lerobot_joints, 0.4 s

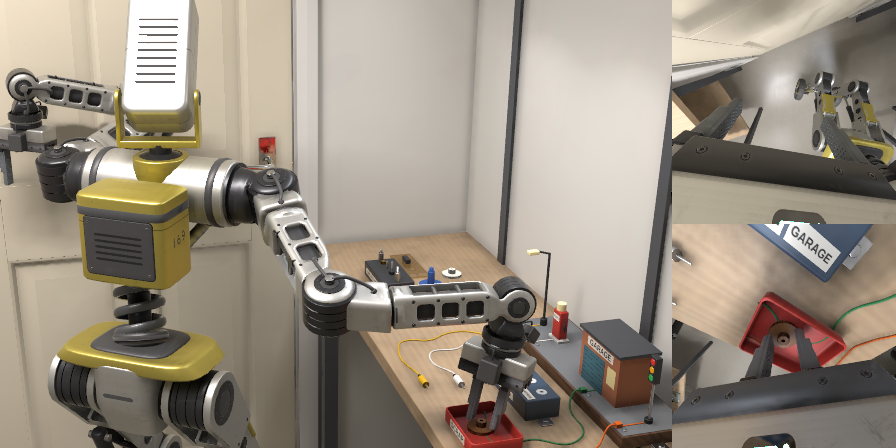R joints 110 147 -96 80 -109 102 -55, -93 -643 27, -10 15 -98, -21 -97 -12, 30. L joints 100 -15 58 138 -123 -104 -131, 168 384 245, 0 0 -100, 0 -100 0, 110. Torso joints 358. Base. Camera -1456 -842 846, 89 30 -34, 32 -95 1
{"right_j1.pos": 110.1, "right_j2.pos": 146.6, "right_j3.pos": -96.1, "right_j4.pos": 79.9, "right_j5.pos": -109.1, "right_j6.pos": 102.1, "right_j7.pos": -54.6, "right_grip.pos": 28, "left_j1.pos": 99.8, "left_j2.pos": -14.5, "left_j3.pos": 58.0, "left_j4.pos": 138.3, "left_j5.pos": -122.9, "left_j6.pos": -104.3, "left_j7.pos": -130.9, "left_grip.pos": 100, "t1.pos": 357.8, "forward.pos": 0.0, "left.pos": 0.0, "turn_left.pos": 0.0}

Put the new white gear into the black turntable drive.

{"right_j1.pos": 103.1, "right_j2.pos": 145.9, "right_j3.pos": -94.6, "right_j4.pos": 81.0, "right_j5.pos": -102.7, "right_j6.pos": 101.2, "right_j7.pos": -53.1, "right_grip.pos": 28, "left_j1.pos": 99.8, "left_j2.pos": -14.5, "left_j3.pos": 58.0, "left_j4.pos": 138.3, "left_j5.pos": -122.9, "left_j6.pos": -104.4, "left_j7.pos": -130.9, "left_grip.pos": 100, "t1.pos": 357.6, "forward.pos": -0.1, "left.pos": 0.0, "turn_left.pos": 0.0}
